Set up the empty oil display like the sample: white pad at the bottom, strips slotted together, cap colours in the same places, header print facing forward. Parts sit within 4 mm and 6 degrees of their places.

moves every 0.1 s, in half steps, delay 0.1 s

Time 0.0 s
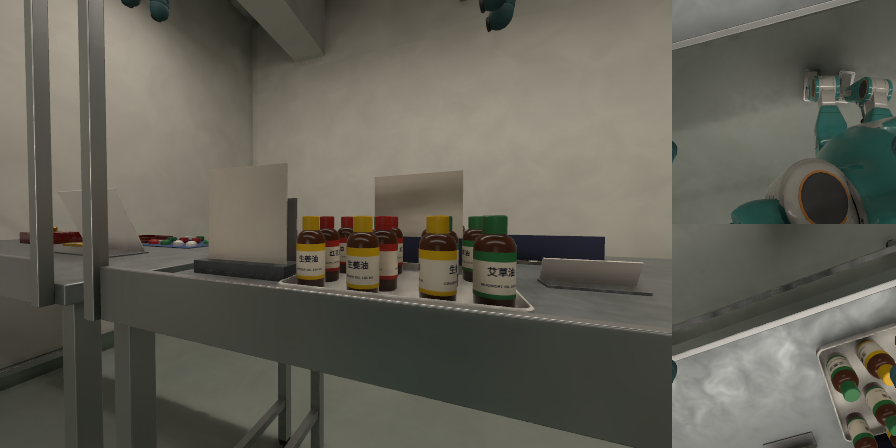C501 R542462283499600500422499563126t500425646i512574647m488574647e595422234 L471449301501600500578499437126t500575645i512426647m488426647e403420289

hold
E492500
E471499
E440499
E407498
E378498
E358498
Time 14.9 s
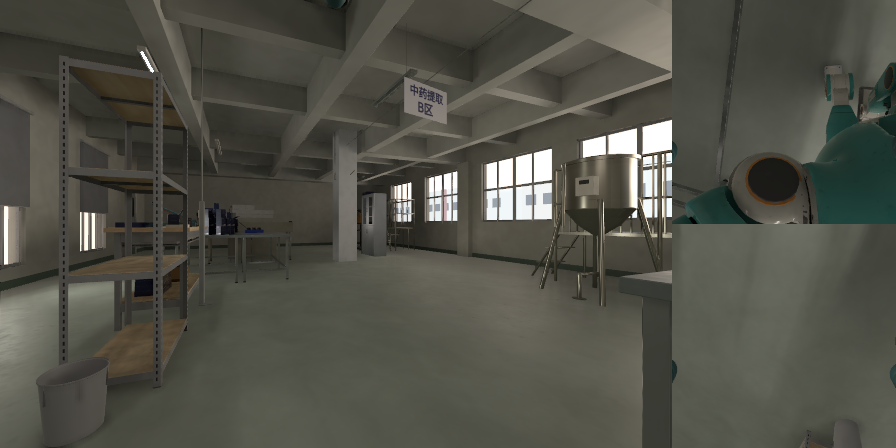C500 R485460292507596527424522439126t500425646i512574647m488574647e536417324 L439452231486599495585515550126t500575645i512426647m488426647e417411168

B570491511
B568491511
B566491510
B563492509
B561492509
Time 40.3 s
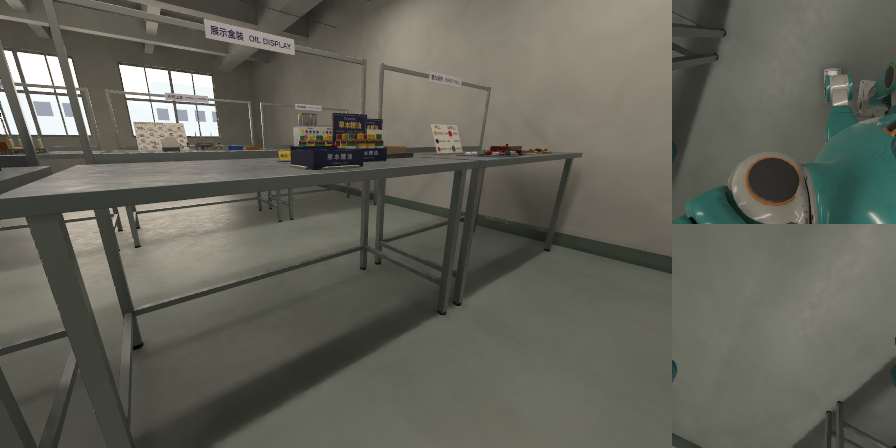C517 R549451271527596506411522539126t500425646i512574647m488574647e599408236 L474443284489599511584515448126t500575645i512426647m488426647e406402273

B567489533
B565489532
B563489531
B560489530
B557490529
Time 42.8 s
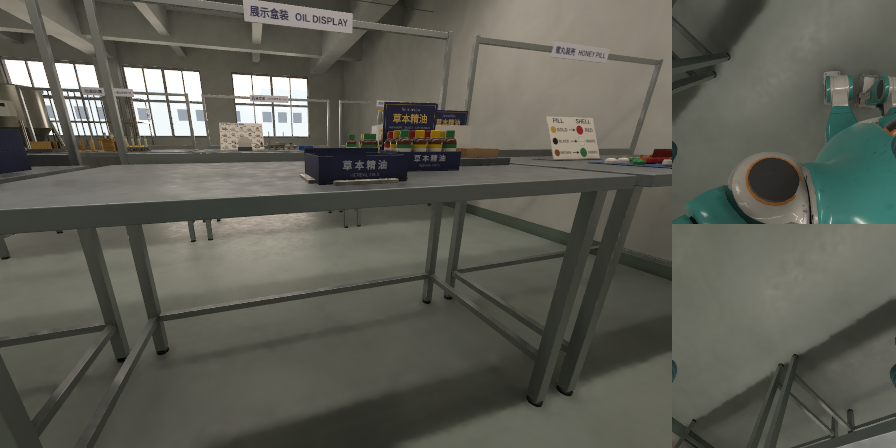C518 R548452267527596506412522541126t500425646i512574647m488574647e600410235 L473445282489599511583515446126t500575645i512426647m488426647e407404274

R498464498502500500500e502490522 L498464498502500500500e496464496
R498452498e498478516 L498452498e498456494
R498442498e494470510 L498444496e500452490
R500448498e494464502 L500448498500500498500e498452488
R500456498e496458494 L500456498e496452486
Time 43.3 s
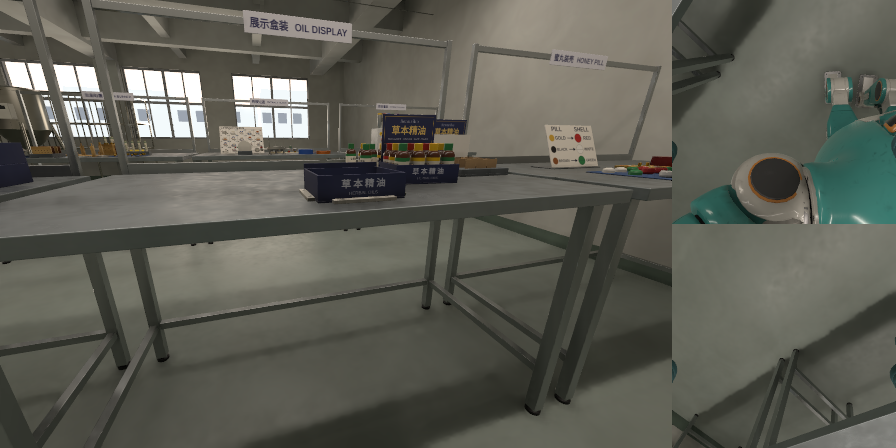C516 R547445264527596507412522542126t500425646i512574647m488574647e599411237 L473438278490599512583515446126t500575645i512426647m488426647e406400270

R498458498502500498500e496456490 L500458498e496450486
R498456498e494456490 L498458498502500500500e498448484
R500456498e494456488 L498456498e496448482
R500458498e496458486 L500458498e496448482
R500456498e494458486 L500456498e498448484
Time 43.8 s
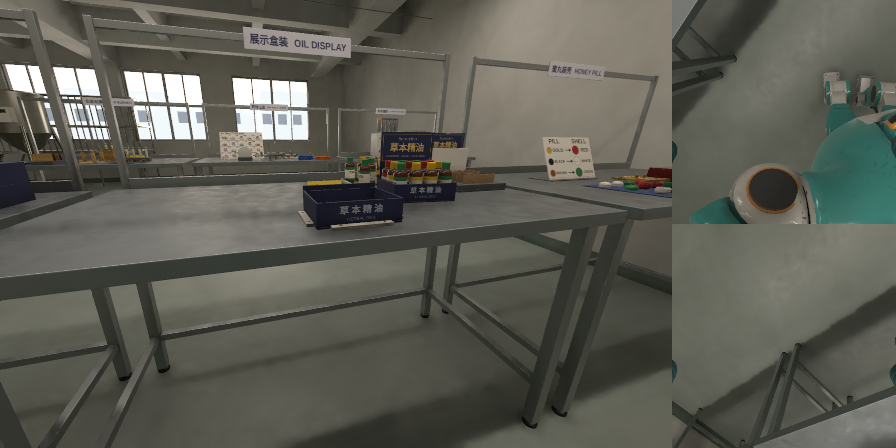C517 R545449262528596508412522541126t500425646i512574647m488574647e595415234 L469442276490599513583515446126t500575645i512426647m488426647e403402264

R500456500e492460484 L500458498e498448486
R500460500e492460480 L500460500e498448486
R500464500e490464478 L500462502e498450490
R500470504e490468476 L502466504e500452492
R502482506498500502500e490474472 L504478506498500500500e504456490
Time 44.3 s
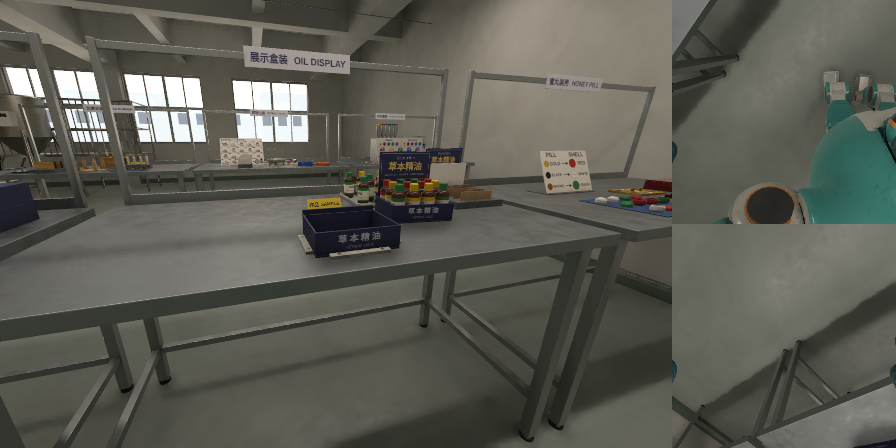C517 R545453262528596508412522541126t500425646i512574647m488574647e594420229 L470446276490599513583515447126t500575645i512426647m488426647e403404259

R506498508496500502500e496490484 L506494508496500502500e508474500
R506506508 L506504508
R504508506 L502506506
hold
hold
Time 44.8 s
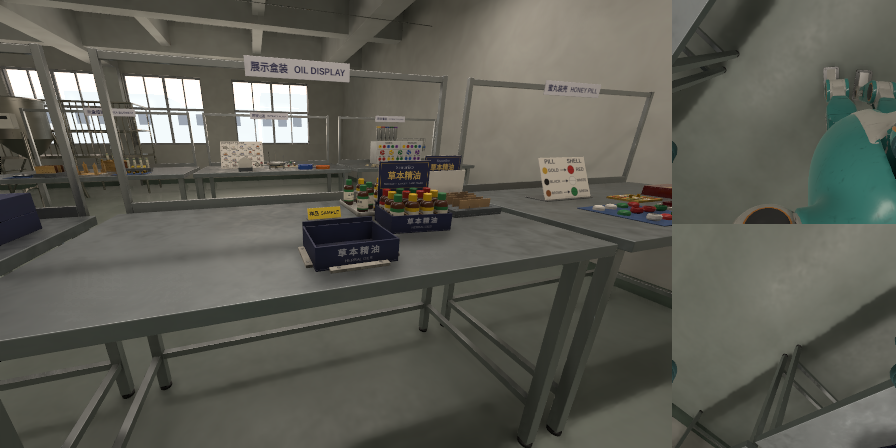C517 R545459263527596505411522541126t500425646i512574647m488574647e592423224 L470451276489599510583515446126t500575645i512426647m488426647e404404258

Rt500501500i500499500m500499500 L496498498
R500498498500500500500t500509500i500491500m500491500 L486502512500492498500e486512518
R500498500t500512500i500488500m500488500 L472508528498484498500e472526532
Rt500511500i500489500m500489500 L454512542498476496500e458534530
Rt500508499i500490499m500490499 L442516549500468496500e452540526
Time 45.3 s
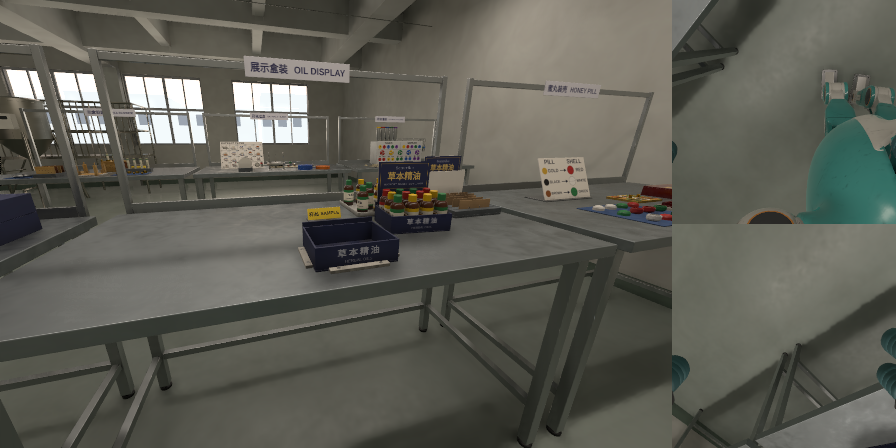C517 R545459262527596506411522541112t500435646i512564647m488564647e592423224 L466452280490599509587513453126t500575645i512426647m488426647e400407261

Rt500507500i500489500m500489500 L437516551500464494500e448540513
Rt500506500i500489500m500489500 L435518555500464494500e450542513
Rt500506500i500488500m500488500 L435518557500464496500e452546518
Rt500507500i500489500m500489500 L435518557500464496500
Rt500508500i500489500m500489500 L435520557500464496500
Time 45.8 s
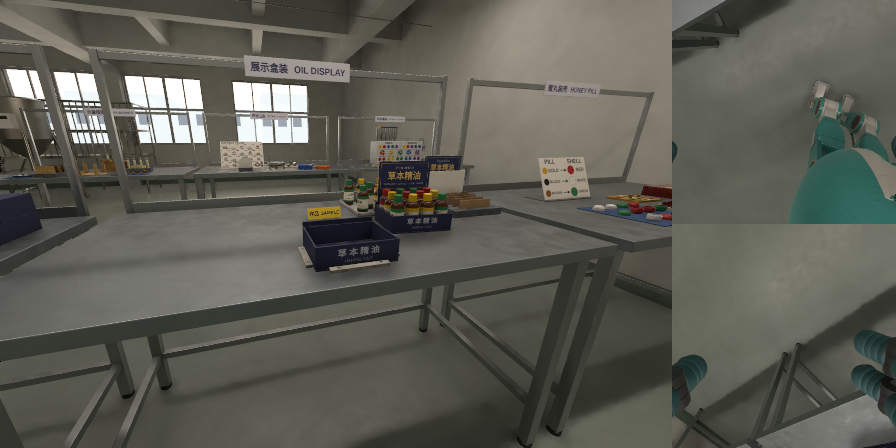C517 R545458262527596506411522541085t500445646i512548647m488548647e592423224 L449457295492600505598508484126t500575645i512426647m488426647e387418267

Rt500508500i500488500m500488500 L435518557500464494500
Rt500509500i500488500m500488500 L435518555500464494500
Rt500509500i500488500m500488500 L435518557500464496500
Rt500509500i500488500m500488500 L435518557500464496500
Rt500510500i500487500m500487500 L439518553500466496500
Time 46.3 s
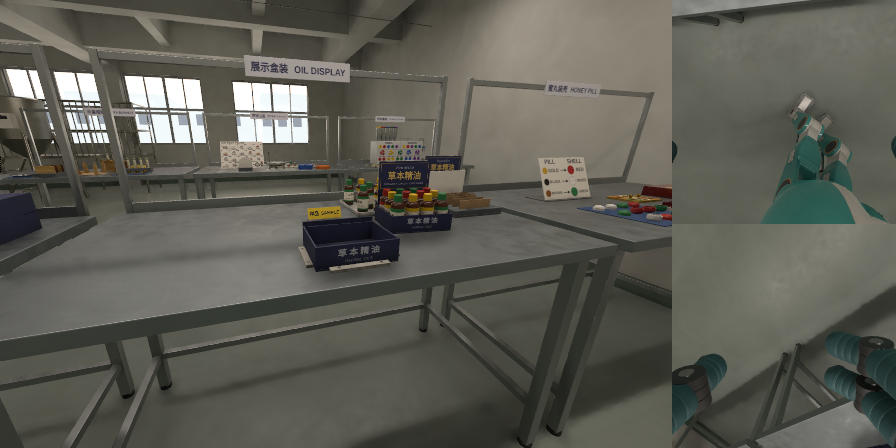C517 R545458262527596506411522541056t500458646i512531647m488531647e592423224 L432462311497600502598503518126t500575645i512426647m488426647e377433273

Rt500512500i500487500m500487500 L456514540500474498500
Rt500512500i500494500m500494500 L474508524500484500500
Rt500513500i500494500m500494500 L488504514500492500500e500478484
Rt500513500e500500500 L488504512500492500500e502452462
Rt500503499i500497499m500497499 L480500512502490498500e500450454
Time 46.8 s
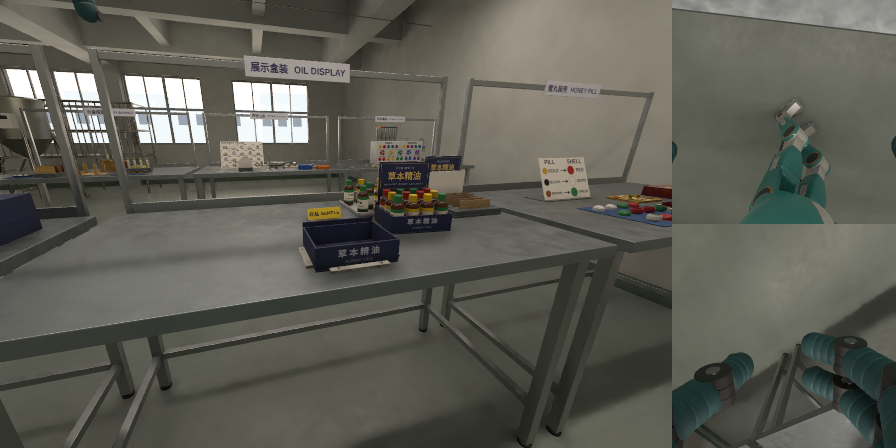C517 R545458262527596506411522541026t500475646i512518647m488518647e592423224 L423466319498600500594501535126t500575645i512426647m488426647e374440275

Rt500509497i500491497m500491497 L472506514500486498500e500470464
Rt500503499i500498499m500498499 L472498518502486496500e498476470
Rt500511497i500494498m500494498 L474510520498486498500e506478482
Rt500515494i500490496m500490496 L478506518500488498500e506480484
Rt500498501i500502501m500502501 L490504512e504490492
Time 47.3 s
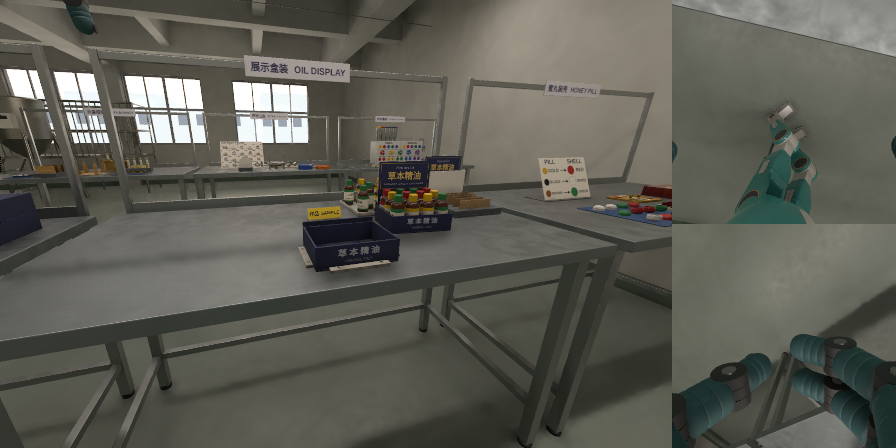C517 R545458262527596506411522541008t500486643i512511645m488511645e592423224 L417467324500600500589500545126t500575645i512426647m488426647e375431266

Rt500495503i500506502m500506502 L498498504
hold
hold
R502500502i500502501m500502501
R508502506502506504500
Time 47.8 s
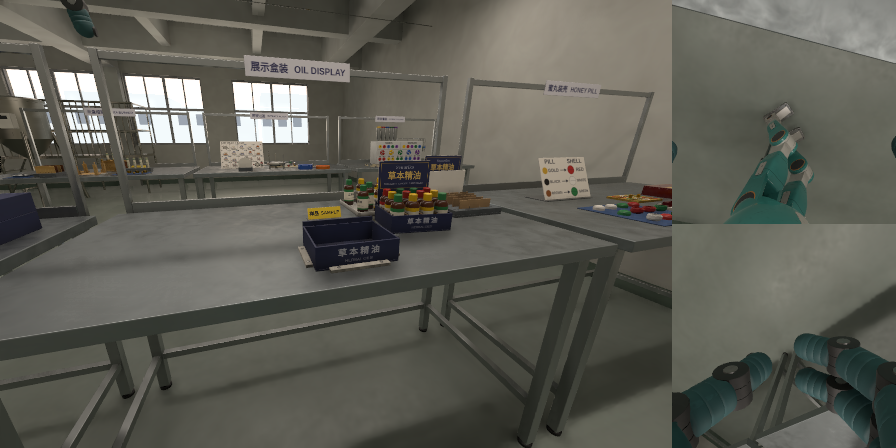C517 R545458262527596506411522541013t500484645i512514646m488514646e592423224 L416467324500600500589500546126t500575645i512426647m488426647e375429265

R520504512504514508500
R538508518508524512500
R556512527510536516500
R576516531512548522500
R596520533516556524500
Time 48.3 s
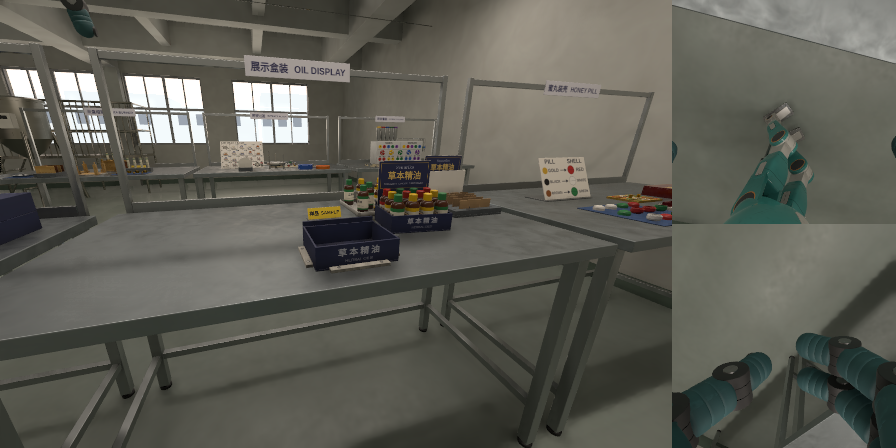C517 R554460267518598507421510560014t500484645i512515647m488515647e598426220 L416467324500600500589500546126t500575645i512426647m488426647e375429265

R618526531518564524500e559536431
R640532525518572524500e557536419
R660538514518580522500
R676546498518584518500
R688550476518586514500
